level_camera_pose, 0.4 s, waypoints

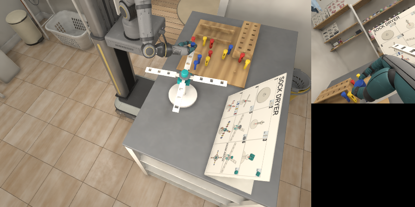R 128 655 690, 69 24 69, 71 1 -71, 9, tips 13 24 104, 13 55 105, 5 38 53. Base. Camera 1717, -6 87 49, 100 7 0
R532664422569524569571501429009t500500500i500500500m500500500 B500500500

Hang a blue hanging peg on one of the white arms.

R532670422569524569571500429011t500499500i500501500
